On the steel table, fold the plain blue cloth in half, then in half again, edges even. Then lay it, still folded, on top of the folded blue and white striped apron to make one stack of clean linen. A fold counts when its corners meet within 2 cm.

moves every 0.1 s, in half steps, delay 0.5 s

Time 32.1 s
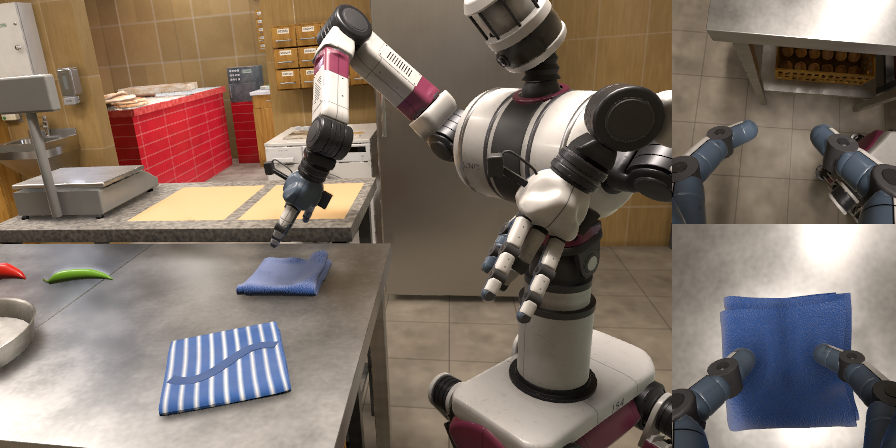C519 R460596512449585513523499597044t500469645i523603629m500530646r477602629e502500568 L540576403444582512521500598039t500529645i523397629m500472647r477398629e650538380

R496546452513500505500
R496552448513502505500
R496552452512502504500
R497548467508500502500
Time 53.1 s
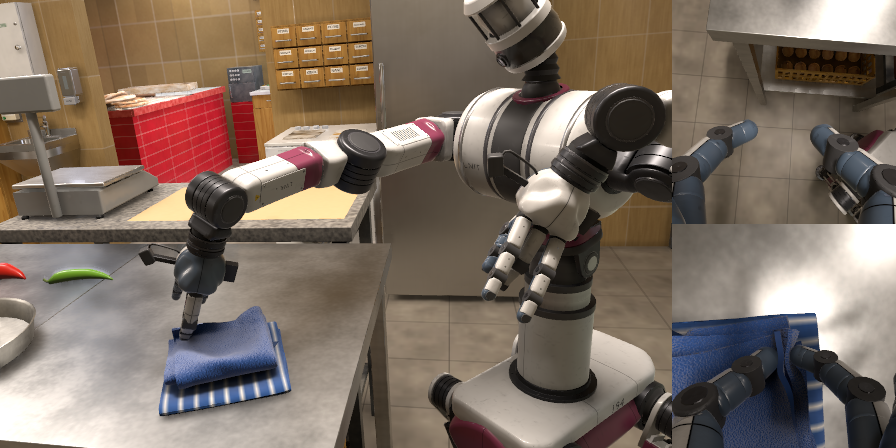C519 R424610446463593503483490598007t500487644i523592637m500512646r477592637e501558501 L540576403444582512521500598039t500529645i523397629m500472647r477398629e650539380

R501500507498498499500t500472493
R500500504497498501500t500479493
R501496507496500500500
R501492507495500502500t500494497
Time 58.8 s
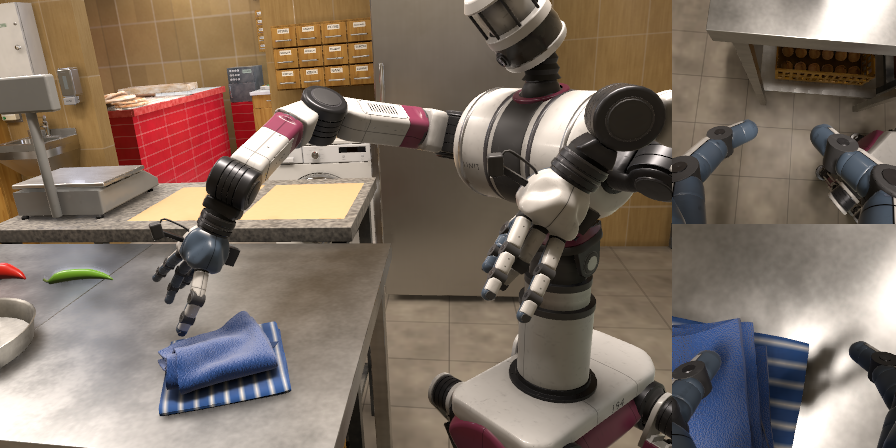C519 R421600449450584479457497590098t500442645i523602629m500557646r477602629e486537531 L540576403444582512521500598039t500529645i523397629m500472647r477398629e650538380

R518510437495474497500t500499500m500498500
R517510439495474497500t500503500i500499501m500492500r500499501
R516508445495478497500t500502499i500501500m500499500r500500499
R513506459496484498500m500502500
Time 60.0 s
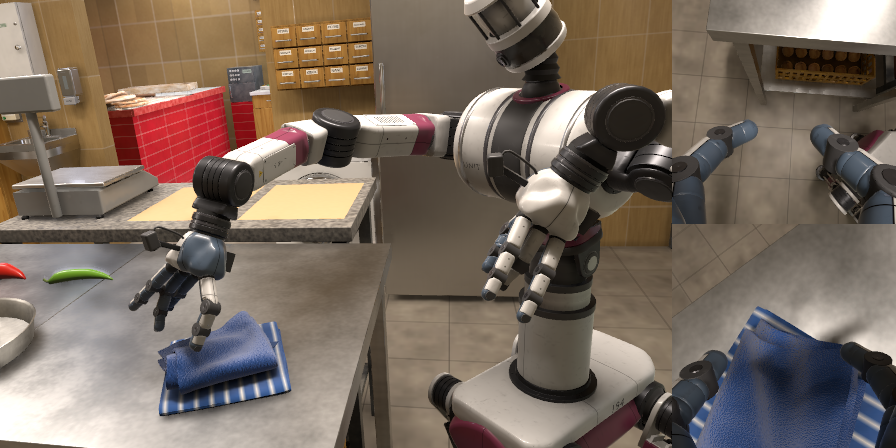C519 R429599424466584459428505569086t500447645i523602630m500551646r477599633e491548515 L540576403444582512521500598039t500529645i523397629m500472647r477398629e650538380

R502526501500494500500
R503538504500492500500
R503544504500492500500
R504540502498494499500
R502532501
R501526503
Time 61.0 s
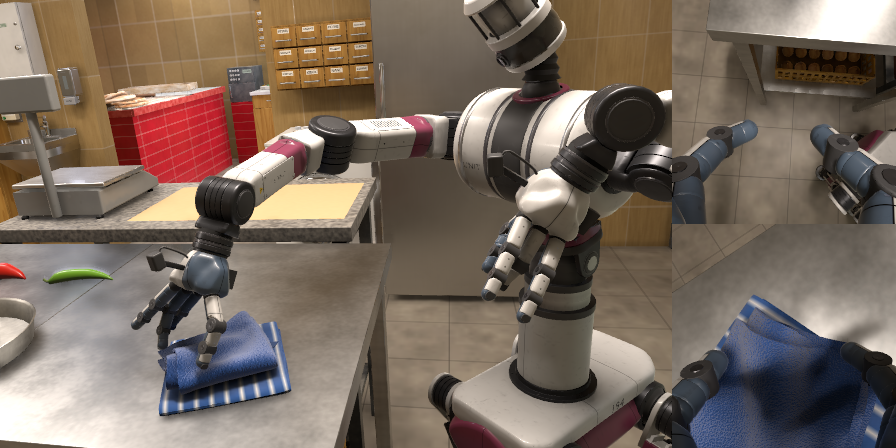C519 R429608424468584456424505565086t500447645i523601630m500551646r477595635e489553518 L540576403444582512521500598039t500529645i523397629m500472647r477398629e650538380

R501502507502512501500t500496500m500505500
R500502509502512501500t500494499m500507500
R501500507500512500500
R501500507500512500500t500492499m500509499
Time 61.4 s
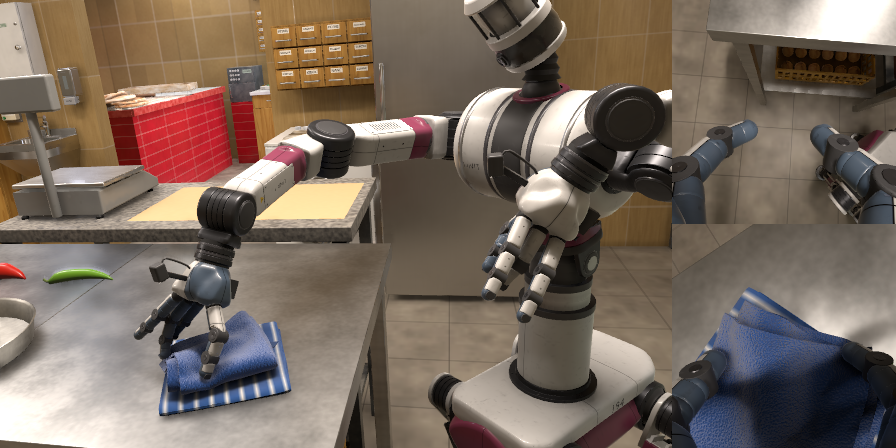C519 R429612425468584456425506566089t500445645i523601630m500552647r477595635e488554518 L540576403444582512521500598039t500529645i523397629m500472647r477398629e650538380

R501500507500512500500
R502500508500510500500t500491499m500510499
R502502508500510500500t500492499m500509499
R501502507500512500500
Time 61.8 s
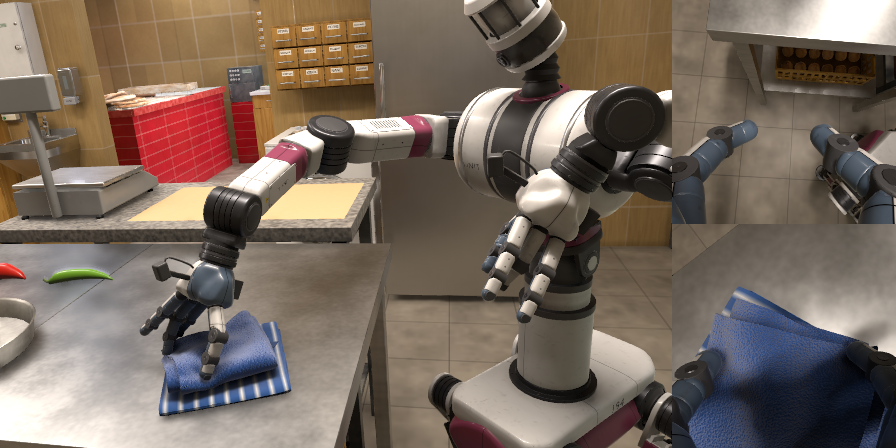C519 R429612426464584459431505572097t500442645i523601630m500556647r477595635e488552519 L540576403444582512521500598039t500529645i523397629m500472647r477398629e650538380

R502500505502510501500t500496499m500504499
R503500504500506500500t500498500m500502499
Rt500507502i500501499m500496501r500507494
Rt500514503i500499501m500487503r500505496
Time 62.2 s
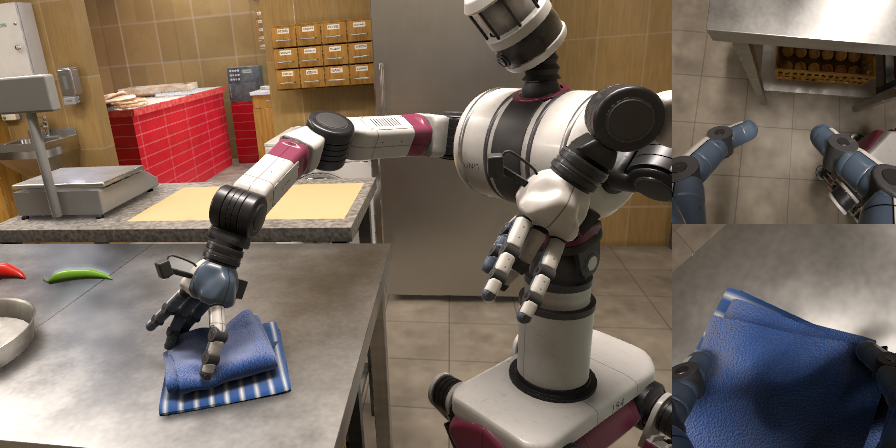C519 R430612428460584462437505577112t500434644i523601630m500564646r477595635e488550520 L540576403444582512521500598039t500529645i523397629m500472647r477398629e650538380

Rt500519503i500496503m500477504r500501499
Rt500521502i500493505m500471503r500496503
Rt500514501i500493505m500478502r500493505
R498502499501500498500t500507500i500494505m500490500r500494505
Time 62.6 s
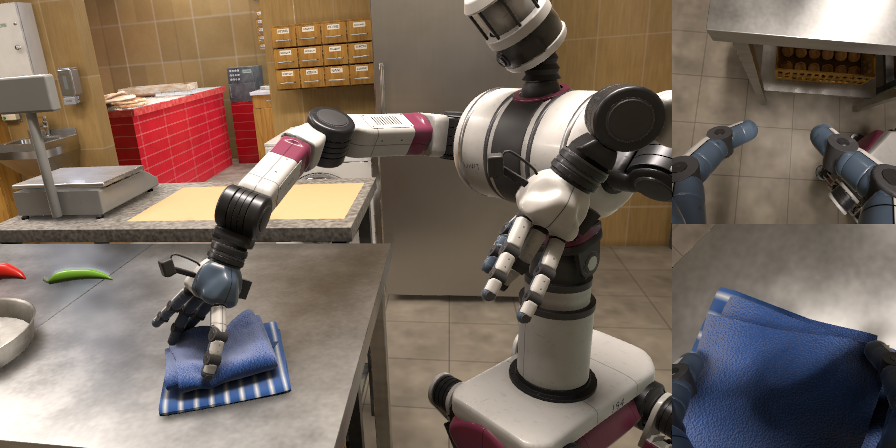C519 R430612429458584465442504581123t500429643i523601630m500569646r477595635e488549520 L540576403444582512521500598039t500529645i523397629m500472647r477398629e650538380

Rt500503499i500493504m500498499r500493504
Ri500493504m500502498r500493504
Rt500503498i500495503r500495503
Rt500499499i500501500m500504499r500501500
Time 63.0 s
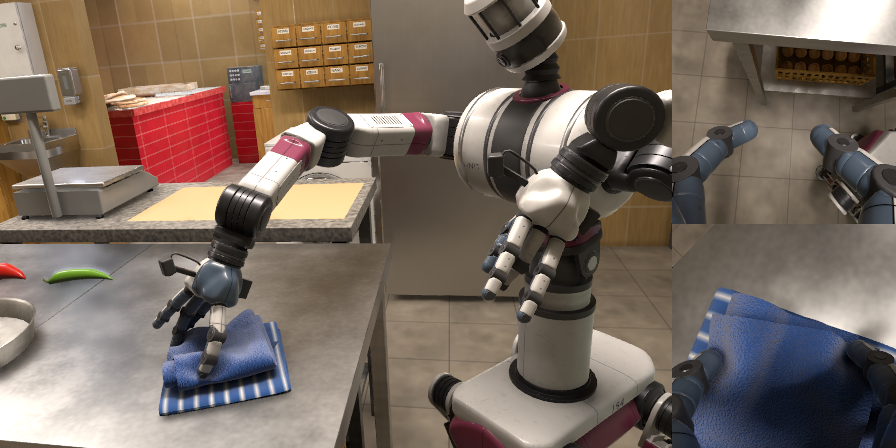C519 R430612429458584465442504581083t500447647i523596635m500548649r477596635e488549520 L540576403444582512521500598039t500529645i523397629m500472647r477398629e650538380

Rt500490500i500507496m500512500r500508495
Rt500481500i500513491m500520499r500512491
Rt500481500i500510492m500520499r500513490
Rt500487499i500508493m500516498
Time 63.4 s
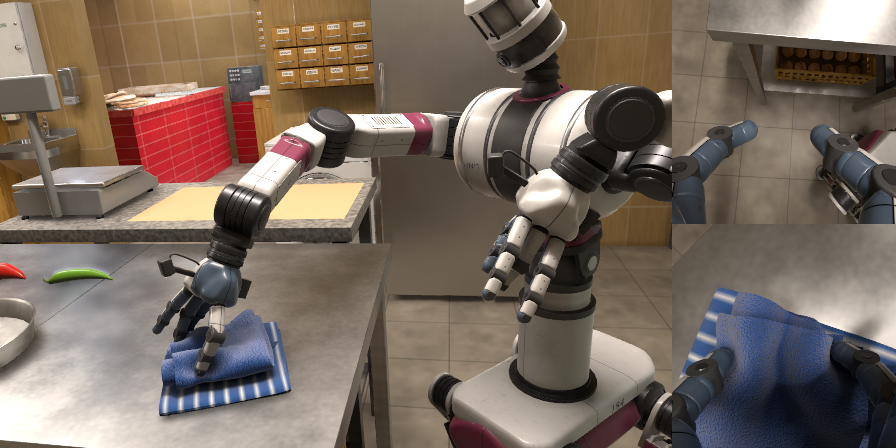C519 R430612429458584466442504581076t500451646i523588640m500544649r477588640e488549520 L540576403444582512521500598039t500529645i523397629m500472647r477398629e650538380

R500500500i500505496m500509498
Rm500502499
Rm500499500
Rm500498500
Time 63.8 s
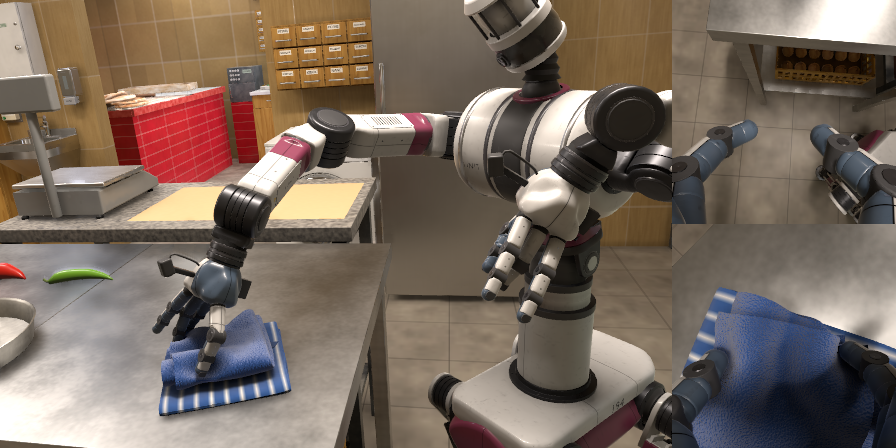C519 R430612429458584465442504581093t500444646i523594636m500554648r477593637e488549520 L540576403444582512521500598039t500529645i523397629m500472647r477398629e650538380

Rt500498500
R500488500t500497500m500502500
R500472500
R500456500
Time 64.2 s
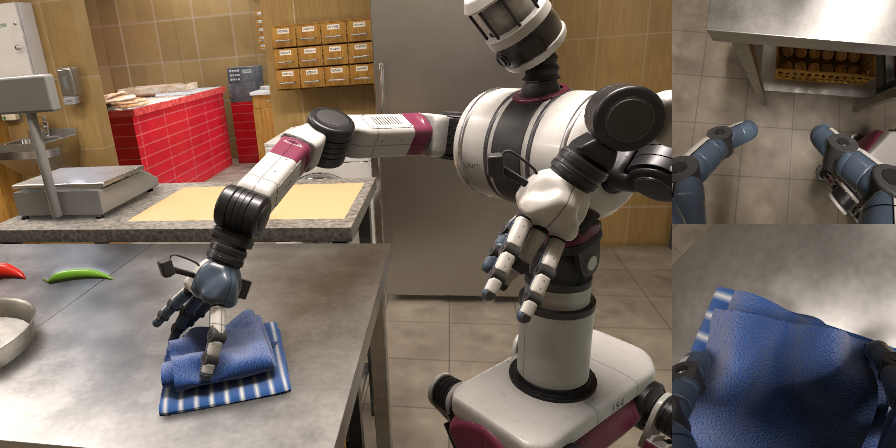C519 R430612429458584465442504581120t500432645i523603629m500569646r477603629e488549520 L540576403444582512521500598039t500529645i523397629m500472647r477398629e650538380

R500450500
R498448504500502500500
R498450508498504499500
R496460525494512499500
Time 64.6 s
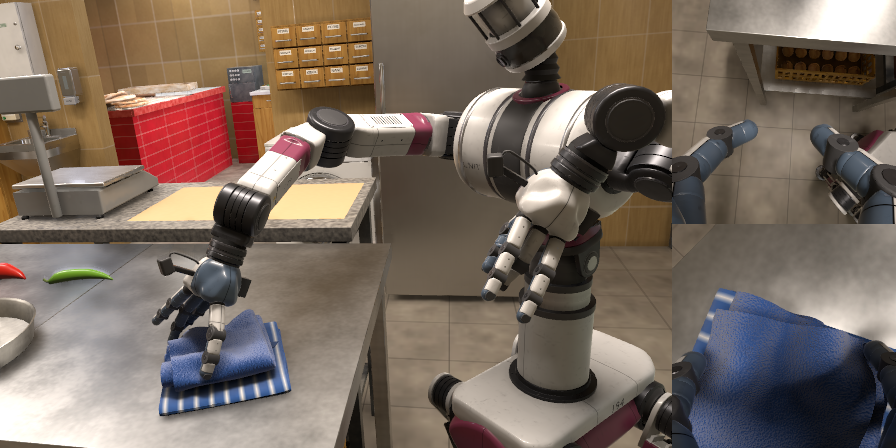C519 R430610429458584465442505581122t500430645i523603629m500569646r477603629e488549520 L540576403444582512521500598039t500529645i523397629m500472647r477398629e650538380

R491474545490522497500
R489486553488526496500e486464551
R490490549489524494500
R495494531493516496500
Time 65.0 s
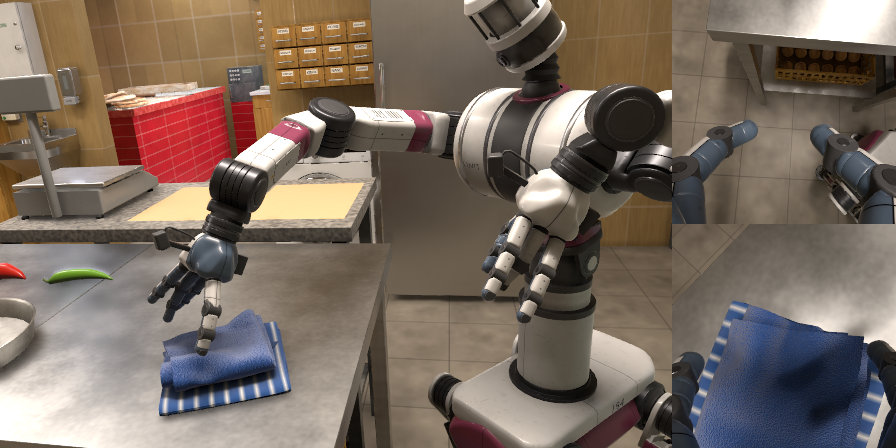C519 R430600430458584466443505582124t500428645i523603629m500570646r477603629e489544521 L540576403444582512521500598039t500529645i523397629m500472647r477398629e650538380

hold
hold
R500500500
hold
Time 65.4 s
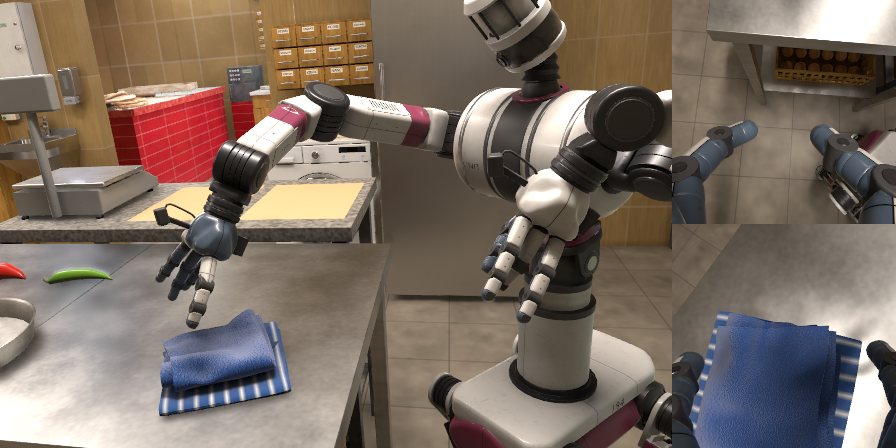C519 R428595439454582466457513590124t500428645i523603629m500570646r477603629e486536531 L540576403444582512521500598039t500529645i523397629m500472647r477398629e650538380

Rt500507500m500493500
R498502499t500513500m500487500
R497504501m500487500
R495506502500502500500t500508500m500488500
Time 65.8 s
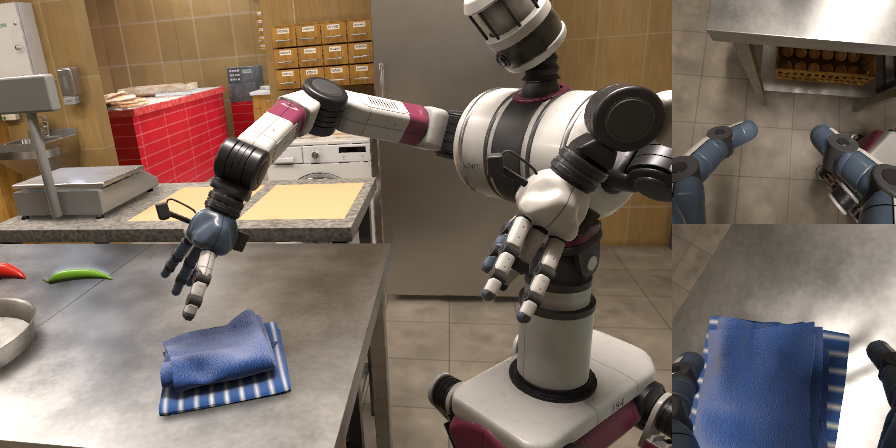C519 R427595441454582467460514591124t500428645i523603629m500570646r477603629e486535533 L540576403444582512521500598039t500529645i523397629m500472647r477398629e650538380

R494508503t500505499m500487500
R495510502t500505499m500487500
R495510502501502498500t500506499m500487500
R494508503t500508500m500488500
R495508502500502500500t500509500m500488500
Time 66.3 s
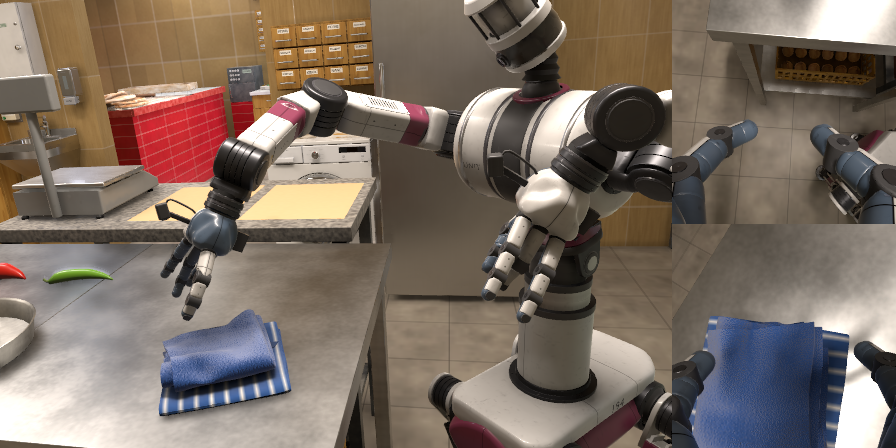C519 R427595441454582467460514591100t500440645i523603629m500558646r477603629e486535533 L540576403444582512521500598039t500529645i523397629m500472647r477398629e650538380

R494508503500502500500t500510500m500488500
R495510502500502500500t500510500m500488500
R493510501500502500500t500509500m500495500
R495508502500502500500t500509500m500495500
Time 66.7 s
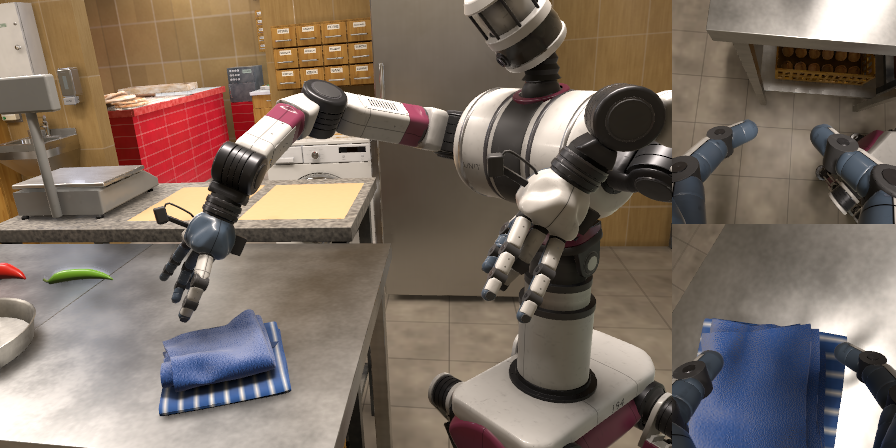C519 R426597442454582468461514591082t500445645i523603629m500544646r477603629e485536532 L540576403444582512521500598039t500529645i523397629m500472647r477398629e650538380

R494508503500502500500t500512500
R494510503500502500500t500512500
R494510503500502500500t500511500
R495508502500502500500t500502500m500494499
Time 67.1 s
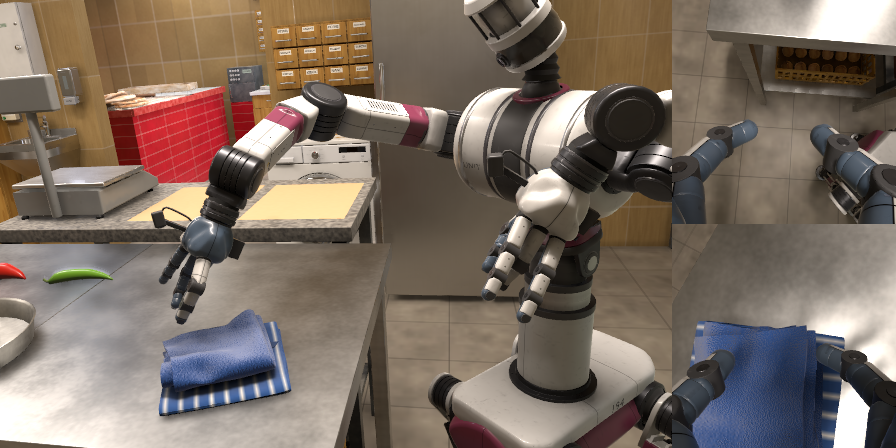C519 R425598442453583468463514592059t500454645i523603629m500530646r477603629e485537532 L540576403444582512521500598039t500529645i523397629m500472647r477398629e650538380

R495508502500502500500t500501500m500499500
R495508502500502500500t500503499m500497499
R492508502500502500500t500509498i500498502m500491497r500498502
R492508502500502500500t500503500i500500499m500502501r500500499
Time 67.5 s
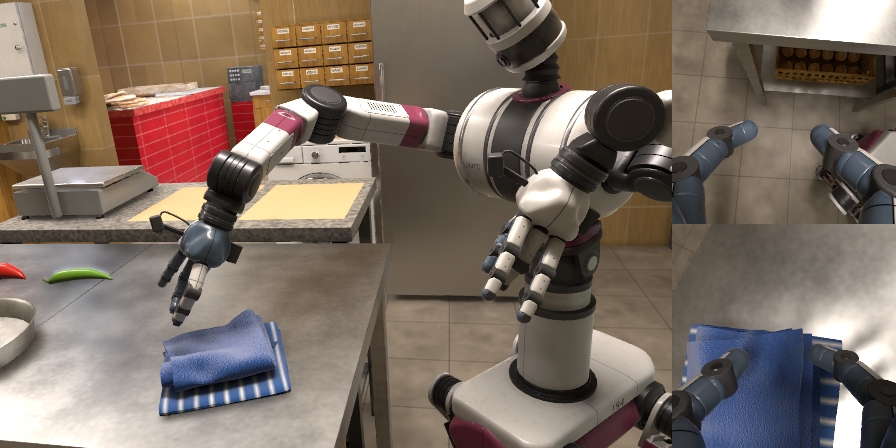C519 R423601443453583469464514592041t500467645i523603629m500526646r477603629e485539531 L540576403444582512521500598039t500529645i523397629m500472647r477398629e650538380

R495508502501502498500
R495508502t500499501
R495510502500502500500i500502498r500502498
R495510502500502500500i500502498m500501500r500502498
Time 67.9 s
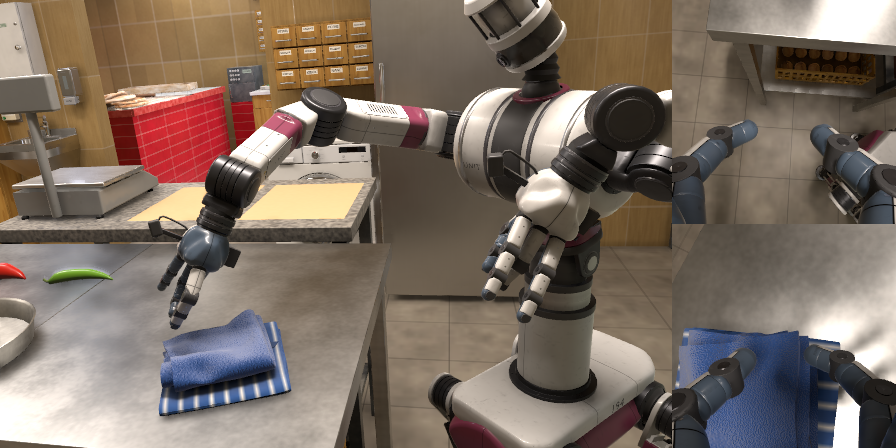C519 R422602443453583470465514593036t500470645i523603629m500523646r477603629e485540531 L540576403444582512521500598039t500529645i523397629m500472647r477398629e650538380

R496510503
R497510501
R497512501i500502498r500502498
R500512500
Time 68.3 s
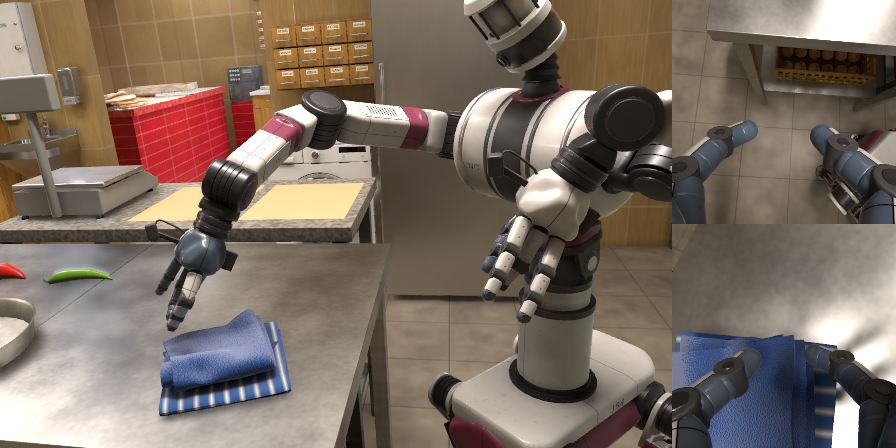C519 R421604444453583471467514593033t500473645i523599632m500524647r477599632e485541530 L540576403444582512521500598039t500529645i523397629m500472647r477398629e650538380

R500512500
R500512500i500502498r500503498
R500510500
R500508500i500503497r500504497
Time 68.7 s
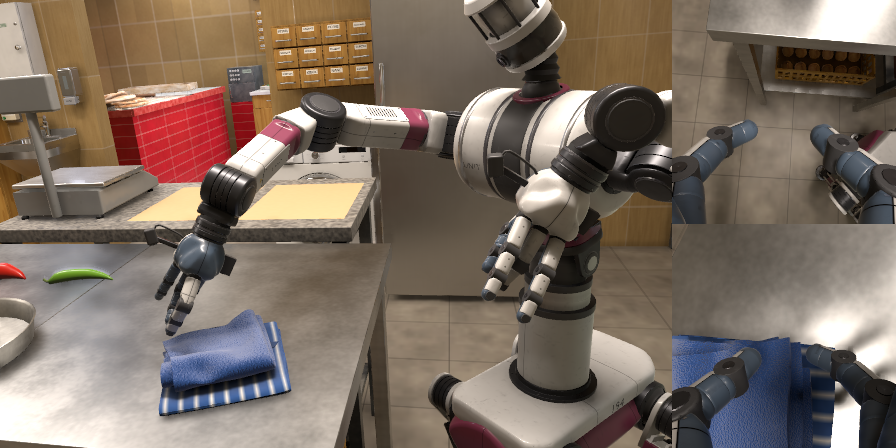C519 R420606444453583471467514594034t500473645i523598633m500525647r477598633e485543530 L540576403444582512521500598039t500529645i523397629m500472647r477398629e650538380

Ri500505496r500504496
Ri500505496
Rr500503497
Ri500504496r500502498
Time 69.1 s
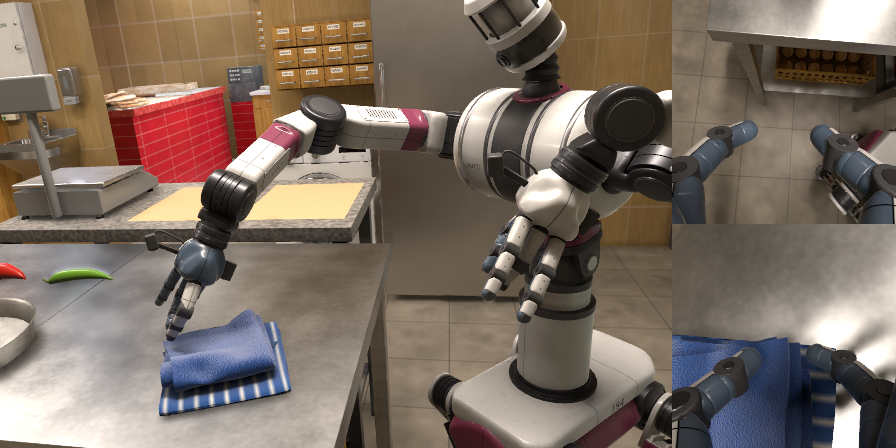C519 R420608444453583471467514594034t500473645i523596635m500525647r477597634e485544529 L540576403444582512521500598039t500529645i523397629m500472647r477398629e650538380

Ri500504497
R500504500
R500510500504502502500
R501514498r500502498
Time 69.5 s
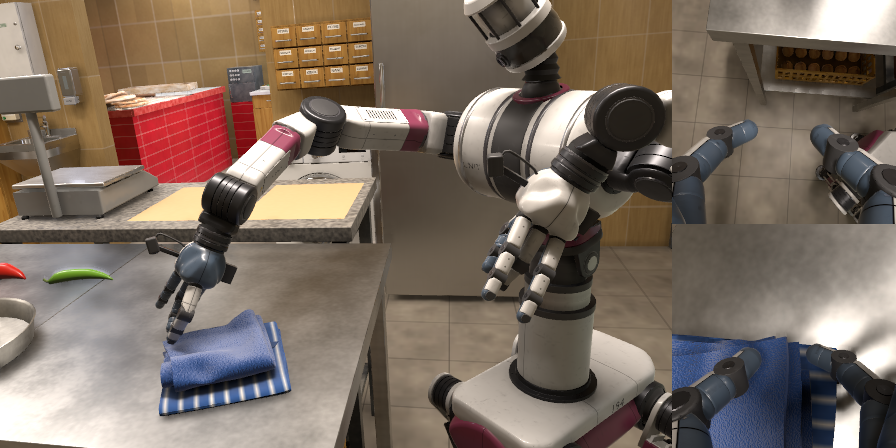C519 R420609444453583471467514594034t500473645i523598634m500525647r477599632e484544529 L540576403444582512521500598039t500529645i523397629m500472647r477398629e650538380

R501514498504500502500t500502500m500498500r500505496
R500510500t500505500m500494500
R501506498500500500500
R503502495498500499500t500505500m500494500
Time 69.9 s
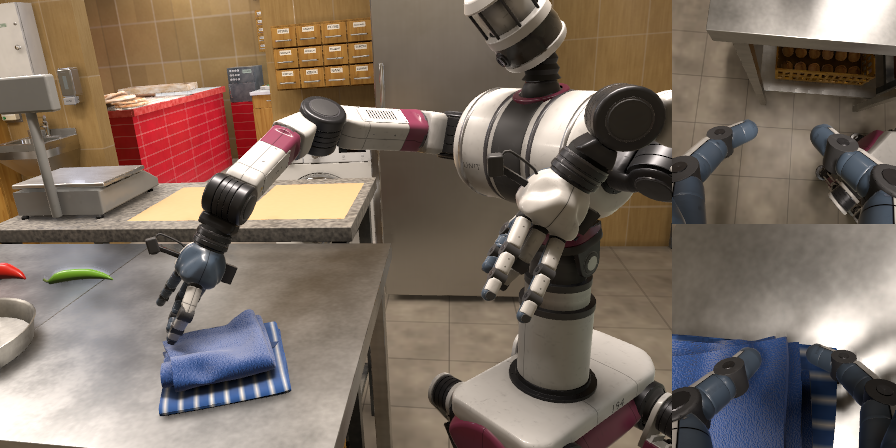C519 R420610444453583471468514594034t500473645i523601630m500525647r477598633e484544529 L540576403444582512521500598039t500529645i523397629m500472647r477398629e650538380

R502500492t500505500m500494500
R502498492508500502500t500505500m500494500
R503498490520500506500t500505500m500494500
R503496490525500509500t500505500m500494500
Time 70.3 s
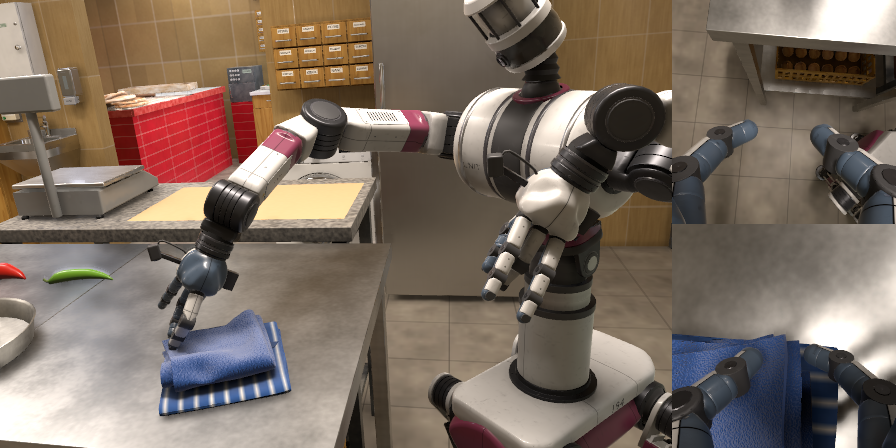C519 R420612444452583473468511594029t500476645i523603629m500522647r477600631e485546528 L540576403444582512521500598039t500529645i523397629m500472647r477398629e650538380

R503496490527500510500t500505500m500494500
R504496493521500507500t500505500m500494500
R505498491513500505500t500505500m500494500
R501500494t500505500m500494500
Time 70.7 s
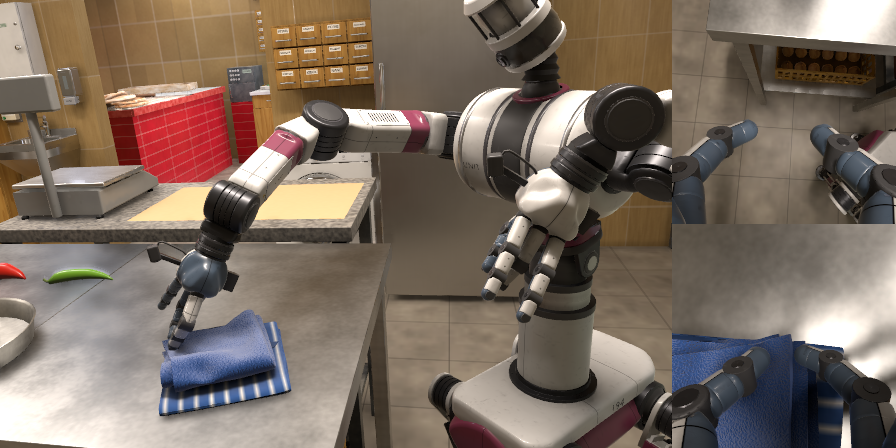C519 R420612442450584478467506594015t500481645i523603629m500514647r477601630e487546523 L540576403444582512521500598039t500529645i523397629m500472647r477398629e650538380

R501502494499500502500t500505500m500494500
R502502496496500498500t500506500m500493499
Rt500507499
R501494498t500503499m500494498
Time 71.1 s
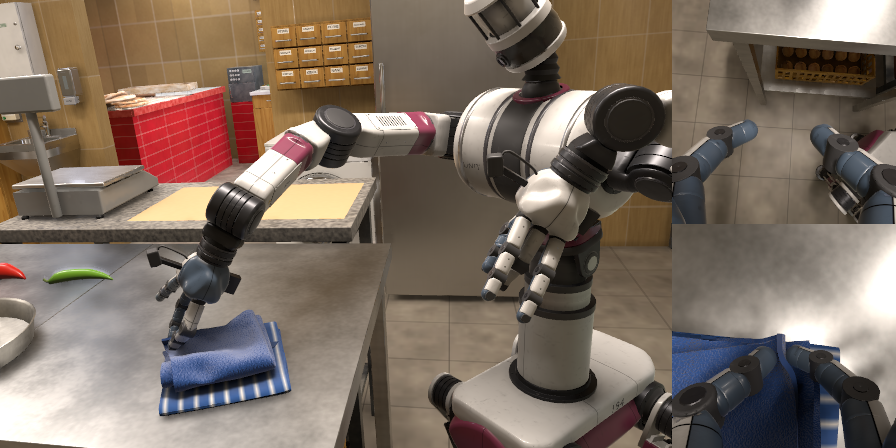C519 R421611441447584489467491594005t500486645i523603629m500508647r477601630e491548516 L540576403444582512521500598039t500529645i523397629m500472647r477398629e650538380

R501486498t500507496i500498501m500487494
R500478500t500511495i500494505m500481491r500497502
R500476500t500514493i500494505m500477488r500494505
R500482500i500494505r500492506
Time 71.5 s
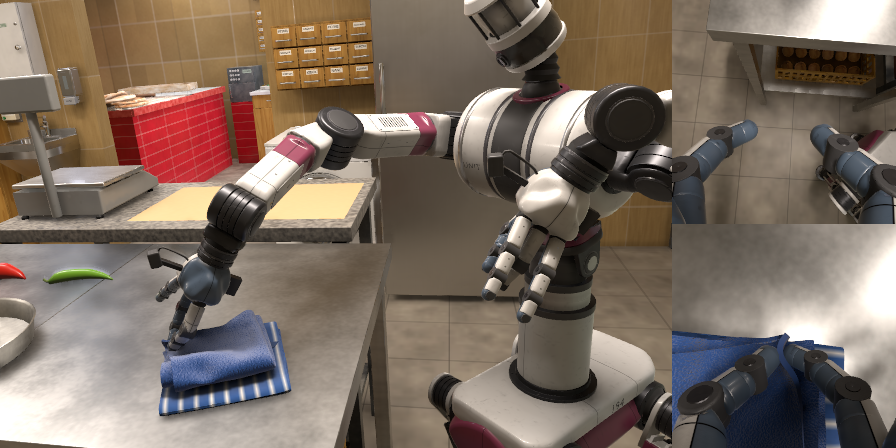C519 R421611440447584489467491594001t500488646i523603629m500507649r477601630e492549514 L540576403444582512521500598039t500529645i523397629m500472647r477398629e650538380

R500492500i500494505m500478489r500494504
Ri500493505r500496503
Ri500493504
Ri500493504r500501499
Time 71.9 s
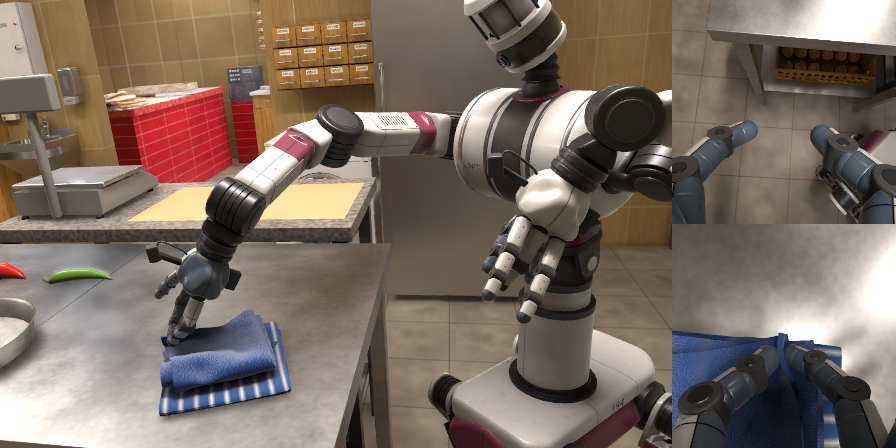C519 R421608440447584489467492594000t500488646i523599632m500506648r477599633e492548514 L540576403444582512521500598039t500529645i523397629m500472647r477398629e650538380

R500496500499500502500i500493504
R504488500498500504500i500493504
R509476500497498505500i500493504r500497502
R519458499494496506500i500494503r500495503
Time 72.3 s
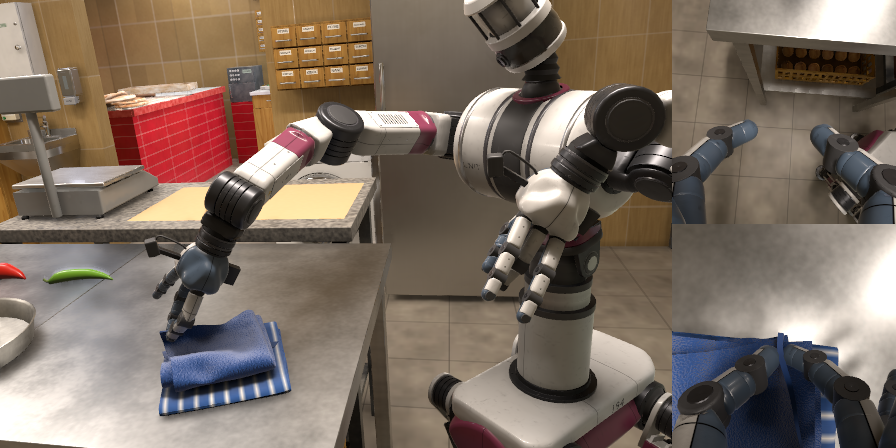C519 R421607440447584489467491594000t500488646i523592638m500506648r477588641e492546514 L540576403444582512521500598039t500529645i523397629m500472647r477398629e650538380

R525442500491496509500i500495502r500496502
R530428500487496511500
R532424499487494511500r500498501
R532422499489492512500r500497501
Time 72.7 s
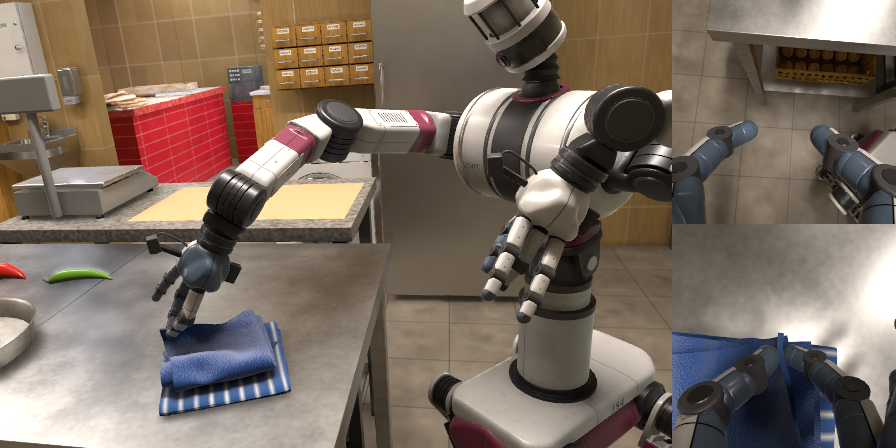C519 R422604440445583488467492594000t500488646i523582643m500506648r477588640e492544516 L540576403444582512521500598039t500529645i523397629m500472647r477398629e650538380

R532420499489494512500
R531418501489494512500r500497501
R530416503491492513500r500496501
R528414506492490511500
